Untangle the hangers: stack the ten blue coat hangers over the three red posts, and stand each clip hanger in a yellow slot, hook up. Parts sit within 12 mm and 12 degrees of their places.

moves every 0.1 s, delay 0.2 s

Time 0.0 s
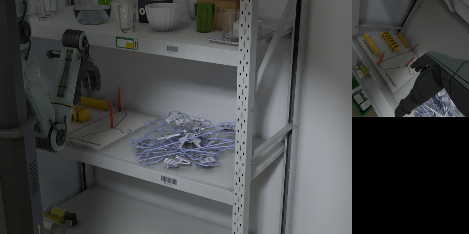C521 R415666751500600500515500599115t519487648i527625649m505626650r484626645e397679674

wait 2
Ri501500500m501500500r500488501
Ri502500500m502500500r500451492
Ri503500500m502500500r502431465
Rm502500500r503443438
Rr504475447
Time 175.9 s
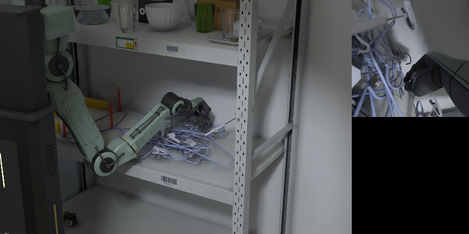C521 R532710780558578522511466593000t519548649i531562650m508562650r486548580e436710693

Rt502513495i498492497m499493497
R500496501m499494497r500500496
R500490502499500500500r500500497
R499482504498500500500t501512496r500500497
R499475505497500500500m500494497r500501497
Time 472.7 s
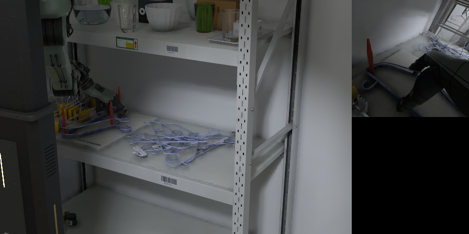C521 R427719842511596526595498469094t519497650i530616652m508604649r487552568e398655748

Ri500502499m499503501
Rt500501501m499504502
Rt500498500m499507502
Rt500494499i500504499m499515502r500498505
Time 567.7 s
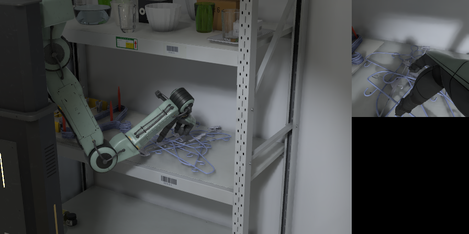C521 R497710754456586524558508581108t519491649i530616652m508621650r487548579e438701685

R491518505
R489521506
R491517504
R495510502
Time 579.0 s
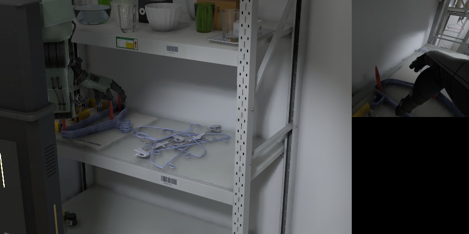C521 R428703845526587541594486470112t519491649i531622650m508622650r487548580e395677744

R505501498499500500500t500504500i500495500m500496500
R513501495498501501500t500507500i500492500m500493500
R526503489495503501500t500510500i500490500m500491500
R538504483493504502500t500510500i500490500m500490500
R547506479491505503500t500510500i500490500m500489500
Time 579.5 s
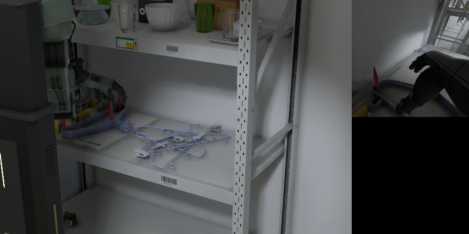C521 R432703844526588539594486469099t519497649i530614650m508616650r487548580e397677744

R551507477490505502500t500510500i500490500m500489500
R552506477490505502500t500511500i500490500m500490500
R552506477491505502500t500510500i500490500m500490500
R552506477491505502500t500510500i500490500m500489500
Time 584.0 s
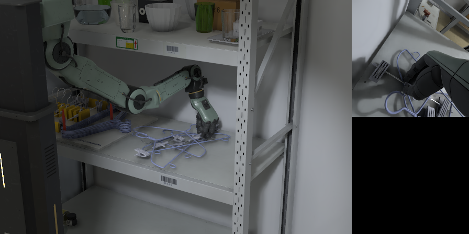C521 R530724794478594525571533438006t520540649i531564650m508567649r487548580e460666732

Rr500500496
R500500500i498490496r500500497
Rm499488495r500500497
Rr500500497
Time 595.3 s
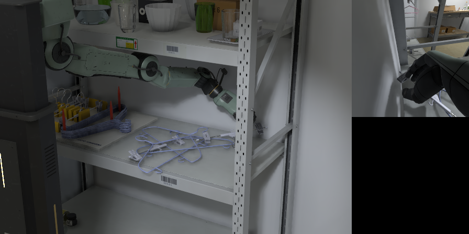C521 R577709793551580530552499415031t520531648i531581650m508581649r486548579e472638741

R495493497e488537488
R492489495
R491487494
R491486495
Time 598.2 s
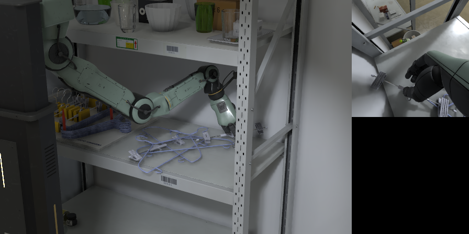C521 R565711778537574556518553417023t519535649i531577650m508577650r487548580e467671720

R505509508499500499500
R506515513498500499500
R508517515498500500500
R506513511
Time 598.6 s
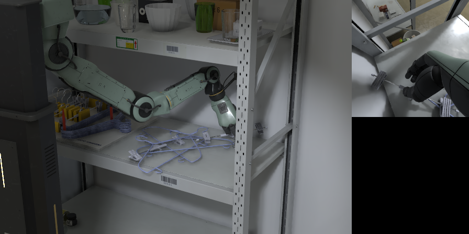C521 R566714780537575555519552417023t519535649i531577650m508577650r487548580e469667722

R503508506
R501503503
hold
hold
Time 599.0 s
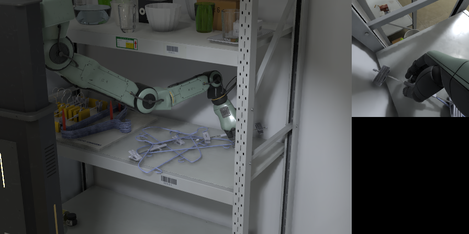C521 R569720784537575554518551416023t519535649i531577650m508577650r487548580e471662725

hold
Rt500502500i500499500m500498500
Rt500506500i500495500m500495500
hold
Rt500505500i500495500m500495500
Rt500504500i500495500m500495500
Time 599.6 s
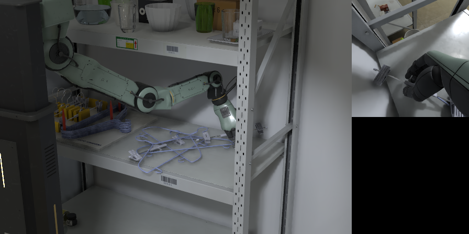C521 R569719784537575554519551416016t519539649i531574650m508574650r487548580e471662725

Rt500504500i500495500m500495500
Rt500504500i500495500m500495500
Rt501500500i500499500m500495500
Rt501509497i499496498m500497498r500500499
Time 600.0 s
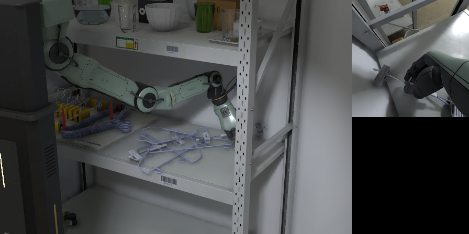C521 R569719784537575554519551416007t519543649i531569650m508569650r487548580e471662725

R500500500t502518494i498493497m499494496r500500496
Rt503525490i498489496m499491494
Rm499490495r500500496
Ri498488496m499489495r500500497
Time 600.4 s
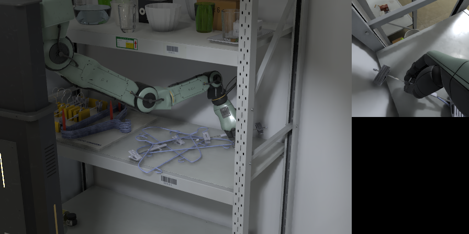C521 R569720784537575554519551416003t519545648i531568650m508567650r487549577e471662725

Rt502522492r500500497
Rr500500497
Rr500501497
hold
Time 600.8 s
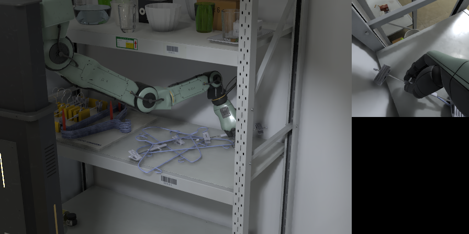C521 R569720784537575554518551416003t519545648i531567650m508567650r487549573e471662725

Rr500501497
hold
hold
R503498499501500499500r499502499
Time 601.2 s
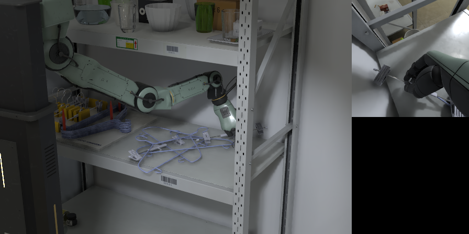C521 R569720784537575554518551416003t519545648i531567650m507567650r487550569e471662725

R506495497502501499500
R506492496501505498500
R505490496499509498500
R503491497497513499500
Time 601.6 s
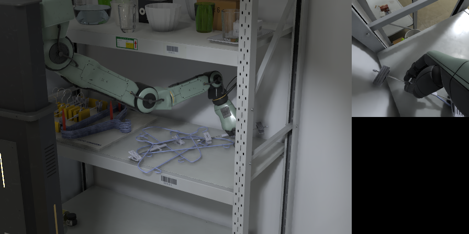C521 R571718783539574555518553417003t519545648i531567650m507567650r486552568e471662725

R501492498495516499500
R499491495495514499500
R498487492496508500500
R497485490497502502500
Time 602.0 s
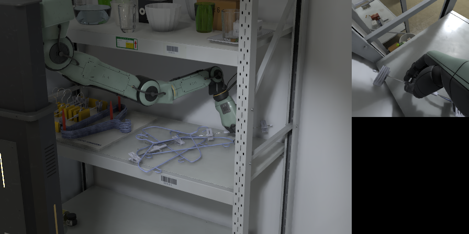C521 R572714781551575542501548412003t519545648i531567650m507567650r486552568e474653730

R497483489498497502500
R498487491499496501500
R498492494499497501500
R499495497
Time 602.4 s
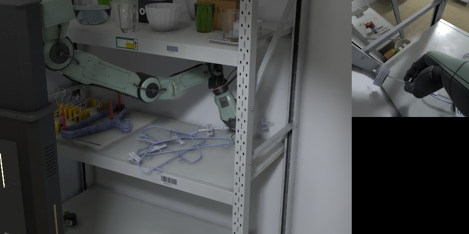C521 R571708777550578538499545410003t519545648i531567650m507567650r486552568e473657728

hold
hold
hold
R499501497499499500500
R498502494497496500500
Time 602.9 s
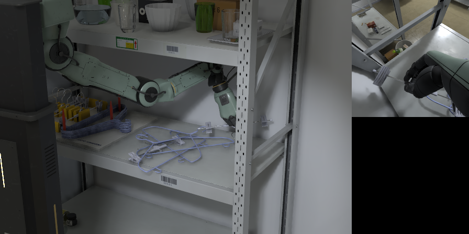C521 R571706776549578539500544410003t519545648i531567650m507567650r486552568e473658728

R495505486493490499500
R493508478490484499500
R490511472488480499500
R489511470486478499500
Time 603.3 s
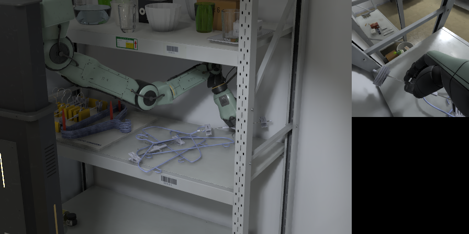C521 R569708771545581538511537408003t519545648i531567650m507567650r486552568e469666723

R489512471486478499500
R490512472486479499500
R490511473487480499500
R490512475488481499500
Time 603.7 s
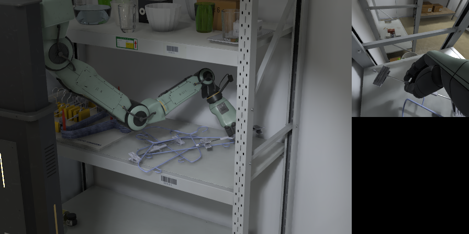C521 R564713758534588533542518411002t519545648i531567650m507567650r486552568e460681713

R493514481491486499500
R496516489494492499500
R498517495497496499500
R499516499
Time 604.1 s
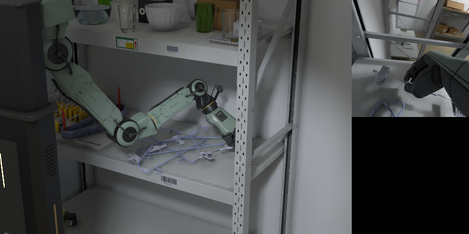C521 R560719748527592527563504423002t519545648i531567650m507567650r486552568e453689706

R500510500
R500505500
hold
R499501500
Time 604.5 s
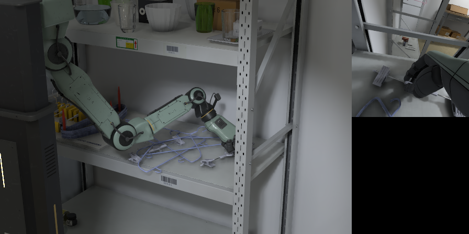C521 R560725747527593526565502424002t519545648i531567650m507567650r486552568e452690705

hold
hold
Rt501512497i498494498m500495498
Rt500501500i500499500m500499500
Rt500499500i500501500m500501500
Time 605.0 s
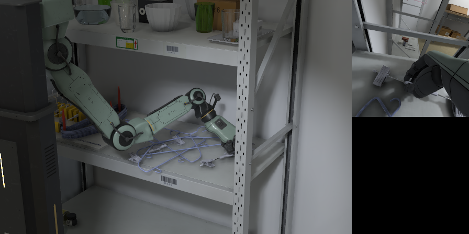C521 R559725747527593526565502424003t519545649i531567650m508567650r486552568e452690705

hold
Rt500500499i500501500m500502500
Ri500502500m500502500
Rt500497499i500506499m500506500r500500501
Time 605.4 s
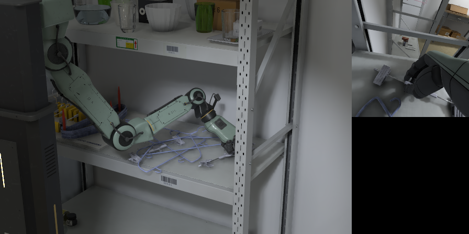C521 R559725747527593526565502424007t519542649i531568650m508567649r486552568e452690705

Rt500496500i500505500m500507501r500498505
Rm500507501r501497508
Rt501499500m500506501r501497508
Rm501505501r500499506
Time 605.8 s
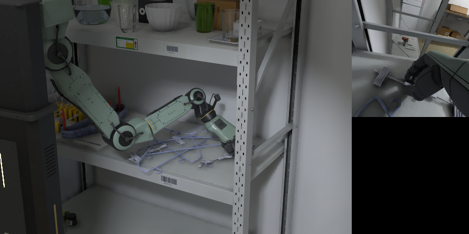C521 R559725747527593526565502424015t519538648i531574650m508572649r486550573e452690705

Rm501503502
Ri499499500r500500502
hold
hold
Rm500501502
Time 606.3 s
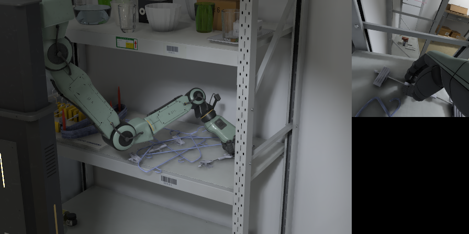C521 R559725747527593525565502424016t520539648i530573650m508575650r487548579e452690705

R500500500
R499497500m500501501
R498491497
R497482493499500501500m500499499
R499480486496500502500m500498499
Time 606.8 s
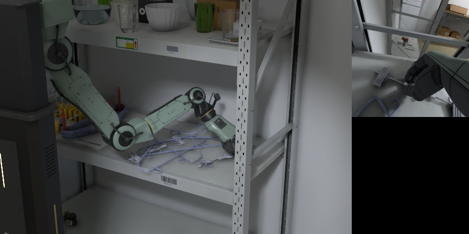C521 R559723746527593525565502424016t520539648i530573650m508576651r487548579e452690704

R506485480492500502500
R513492475489500503500
R517496472487500505500
R517496472486499505500
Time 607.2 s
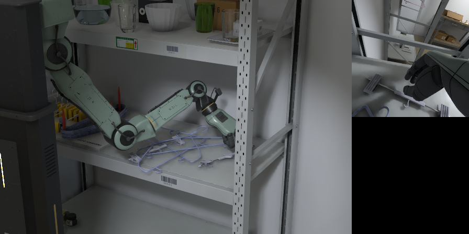C521 R561717737524596515565496424015t520539648i530573650m508574650r487548579e455689704

R516497473486499504500
R512498480490500503500
R507498489494500501500
R503499494497500500500
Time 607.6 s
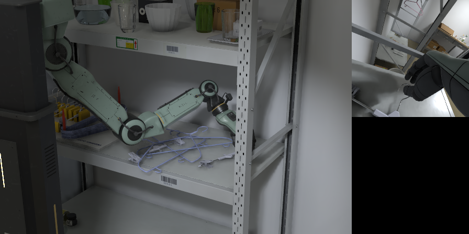C521 R567716726517599497566486427015t520539648i530573650m508574650r487548579e462684705

hold
R500500500
hold
hold
R500504501497502503500
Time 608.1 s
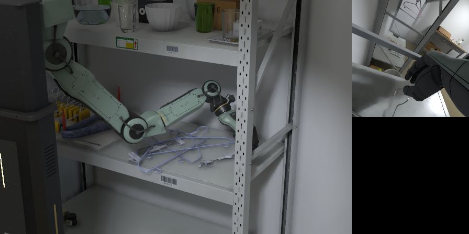C521 R568716724517598494566485427015t520539648i530573650m508574650r487548579e462683705

R501508502494503506500
R502513502492504508500
R502516501492505508500
R501514500495503505500
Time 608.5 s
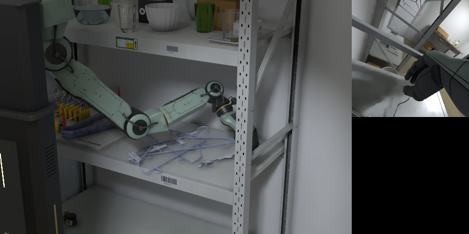C521 R568719724508599486565484425015t520539648i530573650m508574650r487548579e467678708

R500510499
R500505499
hold
R500500500
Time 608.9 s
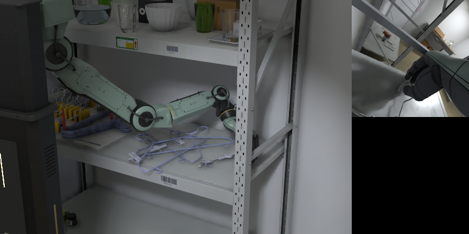C521 R568724724503598481563483424015t520539648i530573650m508574650r487548579e470674710

hold
Ri500498500m500498500
R500501500t500503501i500495500m500494500
R500502499i500494500
R500502499t500504501i500494500m500494500
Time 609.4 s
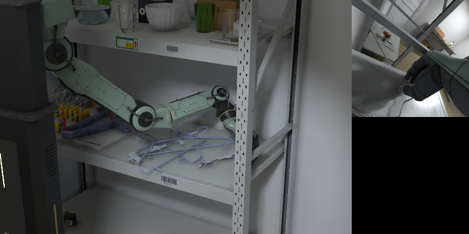C521 R568724724504598482563484424013t520539648i530571650m508571650r487548579e470674710

Rt500506500i500494500m500494500
Rt500506500i500495500m500494500
Rt500507499
Rt500503499i500497499m500498499
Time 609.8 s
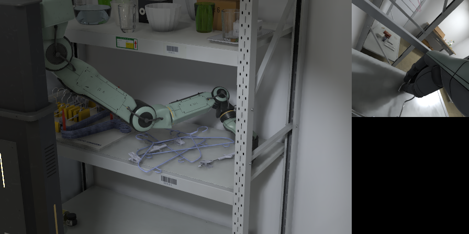C521 R568725723504598482563484424000t520546649i531563651m508563650r487548579e470675710

Rt500507497i499496498m499497498r500500499
Rt501512496i499494498m499494497r500500496
Rt501515495i498492498m499492497
Rr500500496
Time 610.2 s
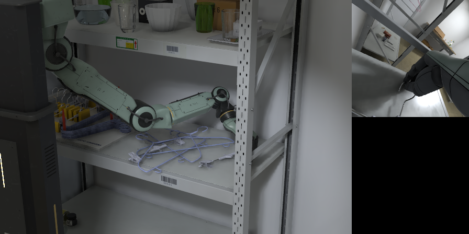C521 R568725723504598482563484424000t520550648i530560649m508561649r487548578e470675710

Ri498493497r500500497
R500499501t501514495i498492497r500500497
R499495501r500501497
R498490501r500501497
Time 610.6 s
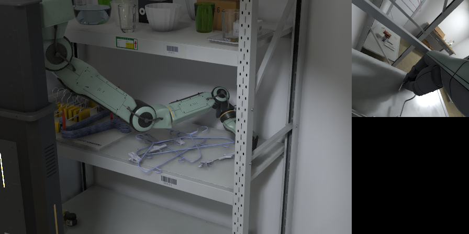C521 R568725723504598482563484424000t520551648i530559650m508560650r487548573e470675710

R497484502r500501497
R496480502r500501497
R494478503501500499500r500501498
R492478504501499497500r500502499
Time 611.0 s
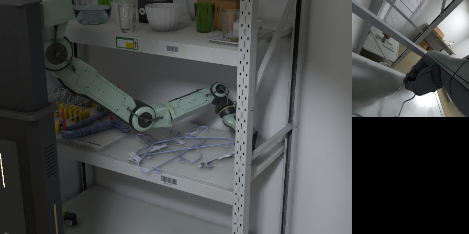C521 R567718724504598482563484424000t520551648i530559650m508560650r487550569e469675710

R489479504501500495500r500502499
R487479504501500494500
R487480504501500494500
R487481504501500495500
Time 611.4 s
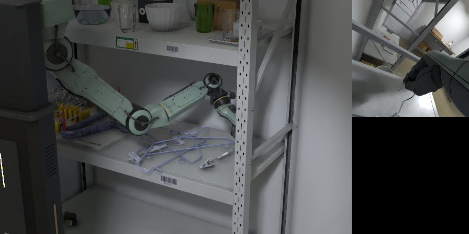C521 R563708726511598484562481424000t519551648i530559650m508560650r487552567e464679710

R486482503500500494500
R484481503500500493500
R482482503500501493500
R483481502501501493500m499493496
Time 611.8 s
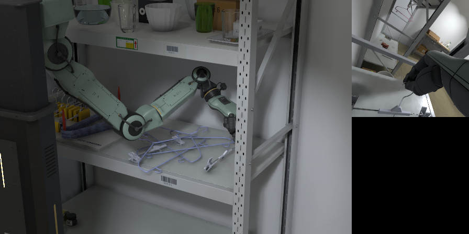C521 R557700728521597485560475424000t519551648i530559650m508560650r487552567e458684710

R484482502500500494500
R484483501500500494500
R484483500501500494500
R484482500501500494500
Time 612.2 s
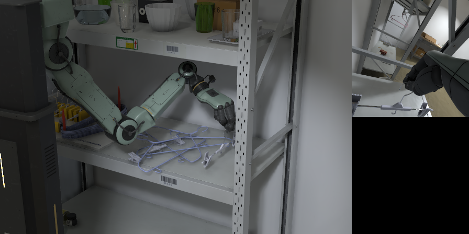C521 R550691729531594486557470424000t519551648i530559650m507560649r487552567e452688709

R484482499500501494500
R485483500500501494500
R484484501501500495500
R482484502501500496500
